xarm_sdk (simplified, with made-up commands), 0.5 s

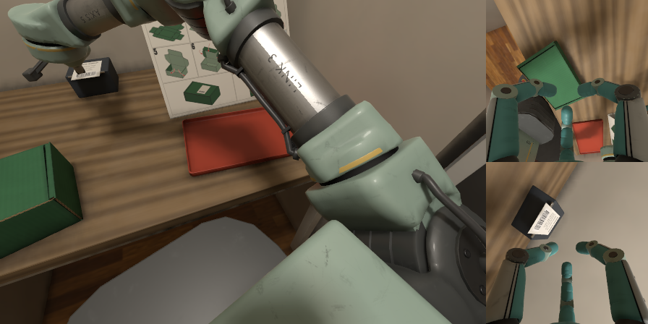R 794 -17 975, 94 0 -35, 35 0 94, 32, tips 0 -24 146, 21 12 147, -21 12 146. L 579 266 1063, 0 0 -100, 100 -3 0, 35, tips 0 26 133, 22 -12 133, -22 -13 133. Base. Head -36 49. Camera 90 -45 1173, 53 -39 -75, -59 -81 0
right.set_servo_cartesian([794.4, -16.7, 974.5, 110.7, 0.2, 90.0])
right.set_gripper_position(192)
right.move_thumb(0.0, -24.0, 146.4)
right.move_index(21.1, 12.1, 146.8)
right.move_middle(-20.8, 11.7, 146.3)
left.set_servo_cartesian([578.5, 266.2, 1063.0, 179.9, 0.3, 88.3])
left.set_gripper_position(210)
left.move_thumb(0.0, 25.6, 133.1)
left.move_index(21.9, -12.4, 132.7)
left.move_middle(-22.5, -13.0, 132.8)
base.move(0.0, 0.0, 0.0)
head.move(-36.0, 48.5)

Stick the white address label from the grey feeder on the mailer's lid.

right.set_servo_cartesian([794.2, -16.5, 920.6, 110.7, 0.1, 90.1])
right.move_thumb(0.0, -23.7, 146.4)
right.move_index(20.7, 12.4, 146.8)
right.move_middle(-21.1, 11.8, 146.4)
left.set_servo_cartesian([578.6, 266.3, 1008.7, 179.9, 0.2, 88.3])
left.set_gripper_position(211)
left.move_thumb(0.0, 25.4, 133.0)
left.move_index(21.8, -12.4, 132.1)
left.move_middle(-22.8, -13.1, 132.9)
base.move(0.0, -0.1, 0.0)
head.move(-35.9, 48.6)
